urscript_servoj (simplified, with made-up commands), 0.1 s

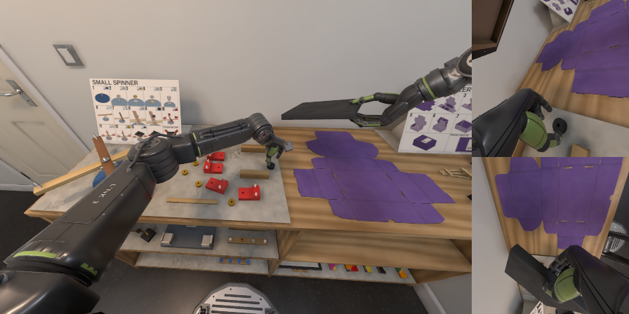R joints 93 62 -67 75 108 -84 145, 583 -339 286, 60 76 -25, -16 -20 -97, 13, tips 13 31 124, 17 59 125, 3 58 125, -12 56 119, -27 60 109. L joints 82 1 -85 63 69 -55 20, 577 -129 58, 0 0 -100, -71 71 0, 27, tips 15 -17 124, 15 -76 126, 7 -43 74, -10 -40 66, -21 -39 60. Torso joints 381. Base. Head 3 44. Camera 106 1 514, 72 4 -69, 5 -100 0
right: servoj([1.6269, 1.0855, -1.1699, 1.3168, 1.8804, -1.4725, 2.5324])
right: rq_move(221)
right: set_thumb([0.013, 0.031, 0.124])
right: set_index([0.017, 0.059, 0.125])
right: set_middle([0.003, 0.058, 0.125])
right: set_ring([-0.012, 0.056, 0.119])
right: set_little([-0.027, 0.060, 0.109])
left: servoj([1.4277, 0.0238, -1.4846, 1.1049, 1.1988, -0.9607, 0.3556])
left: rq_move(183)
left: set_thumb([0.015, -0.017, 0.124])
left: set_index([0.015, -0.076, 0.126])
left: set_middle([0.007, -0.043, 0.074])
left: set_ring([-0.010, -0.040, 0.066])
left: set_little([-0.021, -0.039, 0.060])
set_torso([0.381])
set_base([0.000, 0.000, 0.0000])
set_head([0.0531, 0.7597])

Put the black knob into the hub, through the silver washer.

right: servoj([1.6260, 1.0866, -1.1689, 1.3178, 1.8823, -1.4704, 2.5323])
right: rq_move(255)
right: set_thumb([0.016, 0.066, 0.108])
right: set_index([0.020, 0.036, 0.115])
right: set_middle([0.004, 0.051, 0.122])
right: set_ring([-0.011, 0.052, 0.118])
left: servoj([1.3972, 0.0371, -1.4945, 1.1101, 1.1783, -0.9365, 0.3537])
left: rq_move(184)
left: set_thumb([0.015, -0.018, 0.124])
left: set_middle([0.007, -0.044, 0.073])
left: set_little([-0.021, -0.039, 0.059])
set_base([0.000, 0.000, 0.0004])
